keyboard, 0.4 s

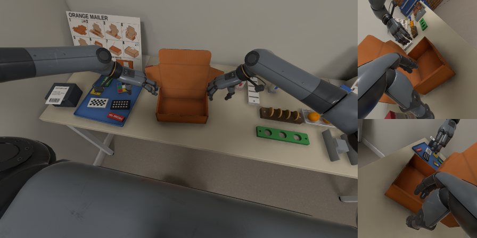R 185 539 425, 0 100 1, -99 0 11, 52, tips 16 13 124, 27 81 125, 6 82 125, -16 81 121. L -163 517 437, 9 98 18, -100 9 -1, 96, tips 17 13 122, 29 -106 123, 6 -107 125, -13 -40 67. Base. Camera 673, 0 87 50, 100 0 0

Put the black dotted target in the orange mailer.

R> d5 s15 e1 L> d6 s9 e1 B 11 0 1.6
